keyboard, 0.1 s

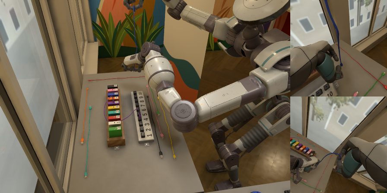R -64 386 1304, 0 100 0, -99 0 -15, 0, tips 24 45 134, 28 67 136, 9 56 78. L -79 746 1222, 0 95 32, 99 5 -15, 9, tips 24 -38 133, 26 -79 135, 9 -54 93. Base. Camera 880, 0 61 79, 100 0 0

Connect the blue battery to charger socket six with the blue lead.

L> d1 f1 w4
